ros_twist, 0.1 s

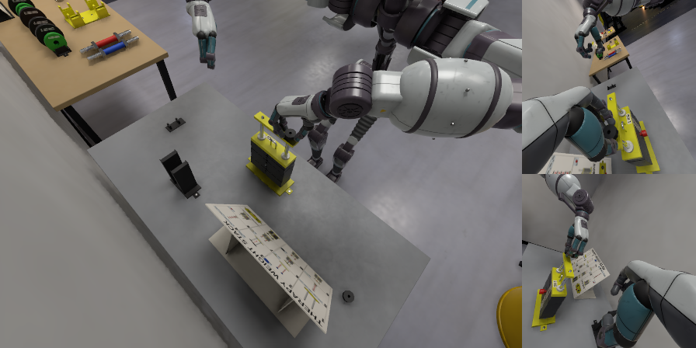R 701 -277 390, 20 24 -95, 60 74 31, 27, tips 24 26 134, 25 91 135, 9 55 93. L 683 50 327, 0 0 -100, -25 97 0, 25, tips 21 -34 153, 34 -81 154, 8 -79 154. Base. Camera 1088 296 881, -38 -33 -87, -70 72 3

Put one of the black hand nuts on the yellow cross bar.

right_twist: {linear: {x: 0.000, y: 0.000, z: 0.000}, angular: {x: 0.00, y: 0.00, z: 0.00}}
right_gripper: {position: 0.027}
right_thumb: {thumb_x: 0.000, thumb_y: 0.000, thumb_z: 0.000}
right_index: {index_x: 0.000, index_y: 0.000, index_z: 0.000}
right_middle: {middle_x: 0.000, middle_y: 0.000, middle_z: 0.000}
left_twist: {linear: {x: 0.007, y: -0.003, z: -0.007}, angular: {x: 0.00, y: 0.00, z: -1.22}}
left_gripper: {position: 0.010}
left_thumb: {thumb_x: 0.000, thumb_y: 0.000, thumb_z: 0.000}
left_index: {index_x: 0.000, index_y: 0.000, index_z: 0.000}
left_middle: {middle_x: 0.000, middle_y: 0.000, middle_z: 0.000}
cmd_vel: {linear: {x: 0.000, y: 0.000}, angular: {z: 0.00}}
